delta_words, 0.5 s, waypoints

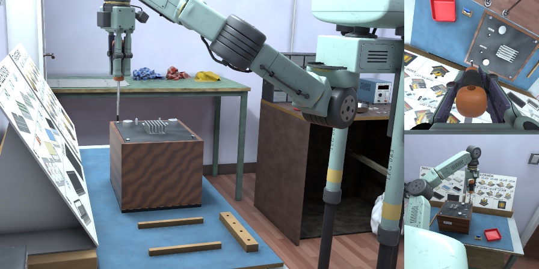R -205 132 1208, 0 100 0, 64 0 -77, 29. Base. Camera 441, 1 24 97, 100 -4 0

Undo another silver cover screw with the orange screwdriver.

R left 1 down 5 ccw 31 close 29 B500499500
